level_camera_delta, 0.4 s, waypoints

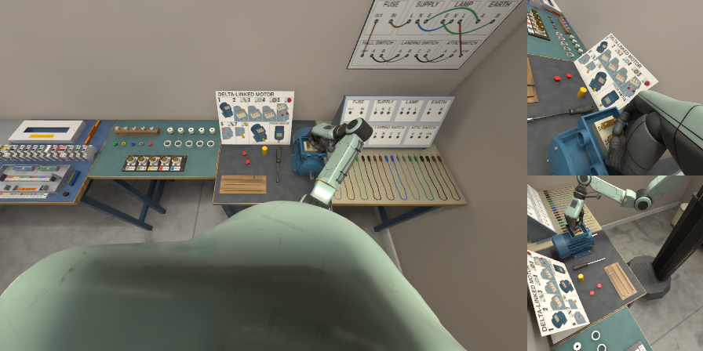R 248 723 560, -3 100 5, -54 -5 84, 0, tips 22 44 129, 25 67 131, 8 53 86, -14 49 78. Base. Camera 914, 0 88 48, 100 0 0

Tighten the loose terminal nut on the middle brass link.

R500501500500500500505t496496500i503505500m500500500r500500499 B500500500
